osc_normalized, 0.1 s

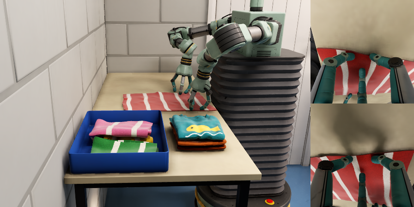R 379 -69 22, 17 8 -98, -77 64 -8, 52, tips 0 -35 146, 29 17 146, -30 17 147. L 347 189 22, 15 -17 -98, 73 69 -1, 42, tips 0 29 147, 26 -15 146, -25 -15 146. Base. Camera 652 1603 506, -8 -95 -31, -100 8 1

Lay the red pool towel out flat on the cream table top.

[-0.014, -0.006, -0.001, 0.000, 0.000, 0.000, 0.25, 0.000, 0.000, 0.000, -0.002, 0.006, 0.003, 0.000, 0.000, 0.000, 0.007, 0.000, 0.000, 0.000, 0.000, 0.000, 0.36, 0.000, 0.000, 0.000, 0.000, 0.000, 0.000, 0.000, 0.000, 0.000, 0.000, 0.000, 0.000]
